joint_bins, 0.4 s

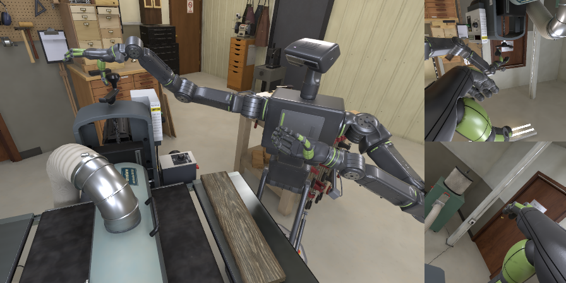R joints 107 81 -56 63 30 -71 20, 384 -816 508, 22 -52 -82, 45 -70 56, 96, tips 17 -31 110, 21 127 110, 4 128 111, -12 128 107, -30 123 86. L joints 56 44 -52 131 -77 9 16, 393 -28 451, 47 -57 67, 36 82 44, 58, tips 15 -11 124, 21 -83 126, 4 -84 125, -12 -84 121, -27 -82 111. Torso joints 464. Camera 998 4 769, -79 -34 -52, -42 91 5

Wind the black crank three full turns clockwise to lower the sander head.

117 150 129 190 136 95 157 255 127 127 127 128 128 128 128 128 128 128 128 128 128 128 128 137 134 101 129 118 101 157 154 128 128 128 128 128 128 128 128 128 128 128 128 128 128 128 128
